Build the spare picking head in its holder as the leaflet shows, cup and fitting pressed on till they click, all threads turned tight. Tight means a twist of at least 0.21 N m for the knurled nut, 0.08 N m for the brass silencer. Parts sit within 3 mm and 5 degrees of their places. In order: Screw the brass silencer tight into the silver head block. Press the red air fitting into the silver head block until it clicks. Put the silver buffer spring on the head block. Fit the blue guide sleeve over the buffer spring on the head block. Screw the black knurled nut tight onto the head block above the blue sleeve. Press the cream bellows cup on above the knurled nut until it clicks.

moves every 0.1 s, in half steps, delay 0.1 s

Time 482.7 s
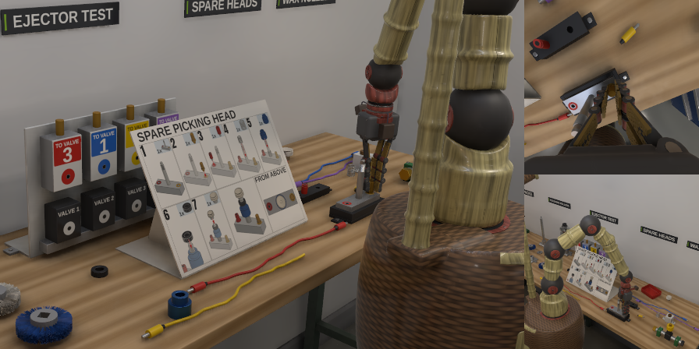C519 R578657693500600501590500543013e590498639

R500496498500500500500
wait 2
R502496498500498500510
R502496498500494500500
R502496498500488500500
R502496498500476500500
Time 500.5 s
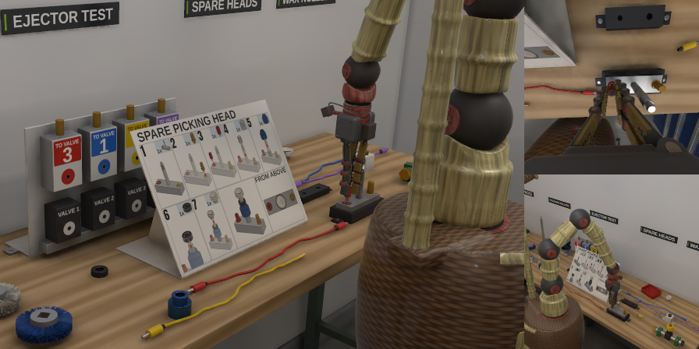C519 R561653673500600501563500577013e583493625

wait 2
R502500500
R504504499
R504506499
R502508500
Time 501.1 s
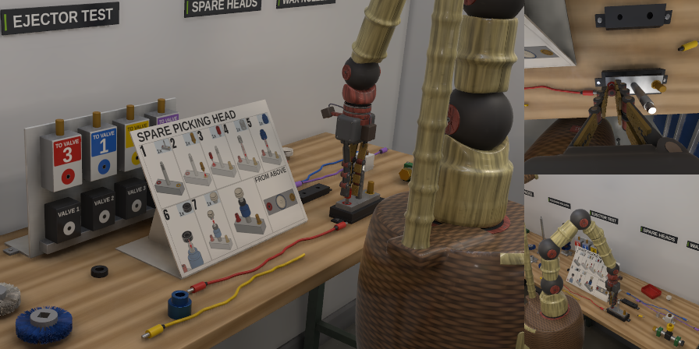C519 R561654673500600500563500577013e583493626

R502508500
R502508500
R502508500
R502508500
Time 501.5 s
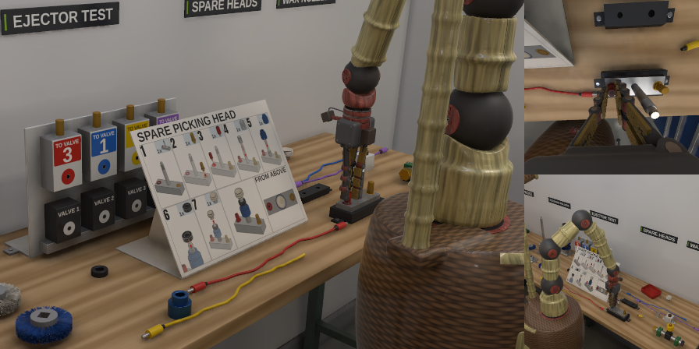C519 R561656673500600500563500577013e582495628

R502506500
hold
R502498500
hold
hold
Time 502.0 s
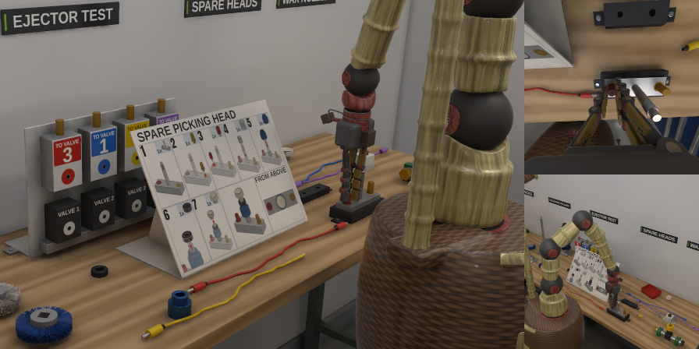C519 R561657673500600500564500577013e582495629

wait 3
R502504498
R502510498
R502514498
R502518498
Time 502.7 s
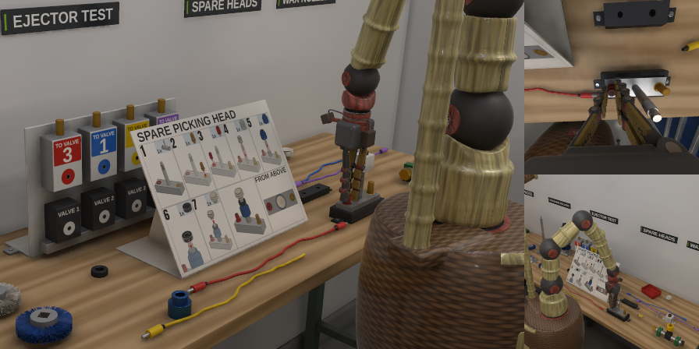C519 R561657673500600501563500577013e582495629

R502518500
R502520500
hold
R502518500
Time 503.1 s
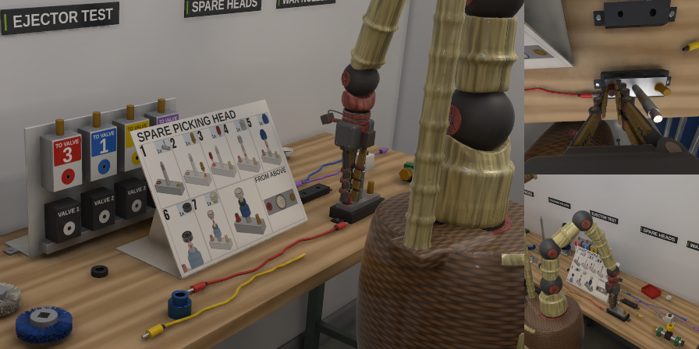C519 R561657673500600500563500577013e581496630

R502512500
R502506500
R502500500
R502496500
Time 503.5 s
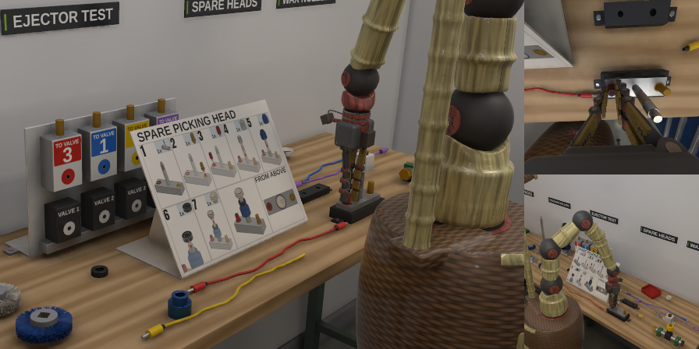C519 R561657673500600500563500577013e582495629

hold
hold
R502494500500502500523
hold
hold
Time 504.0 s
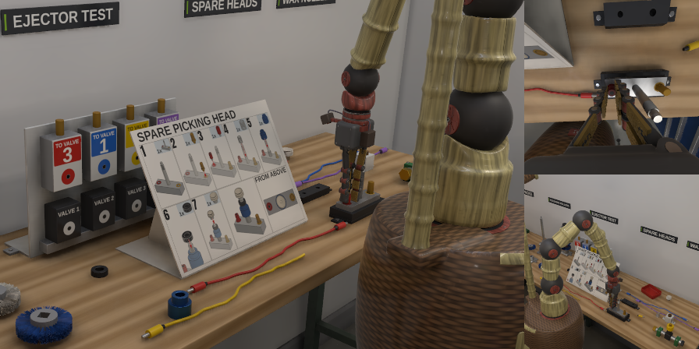C519 R561657673500600500564500577013e582495629

hold
hold
hold
hold
